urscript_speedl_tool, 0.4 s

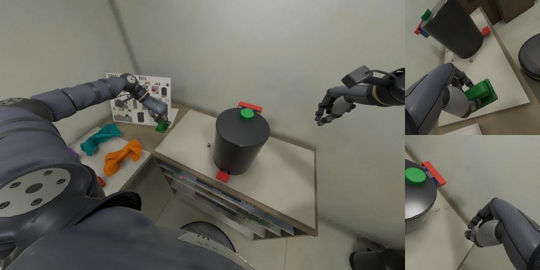R 354 284 292, 0 100 -1, 13 1 99, 0, tips 15 38 125, 16 56 125, 7 44 74, -10 40 66, -22 39 59. L -204 487 474, 3 100 0, -96 3 29, 10, tips 14 -30 124, 15 -66 125, 7 -45 63, -10 -43 56, -22 -42 51. Base. Camera 634, 0 77 63, 100 0 0

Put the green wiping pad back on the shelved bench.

speedl(in_tool([0.000, 0.000, 0.000, 0.00, 0.00, 0.00]), a=5) # right
rq_move(255) # right
set_thumb([0.000, 0.000, 0.000]) # right
set_index([0.000, 0.000, 0.000]) # right
set_middle([0.000, 0.000, 0.000]) # right
set_ring([0.000, 0.000, 0.000]) # right
set_little([0.000, 0.000, 0.000]) # right
speedl(in_tool([-0.006, 0.180, 0.144, -0.01, -0.01, -0.16]), a=5) # left
rq_move(255) # left
set_thumb([0.000, 0.000, 0.000]) # left
set_index([0.000, 0.000, 0.000]) # left
set_middle([0.000, 0.000, 0.000]) # left
set_ring([0.000, 0.000, 0.000]) # left
set_little([0.000, 0.000, 0.000]) # left
set_base([0.000, 0.000, 0.000])
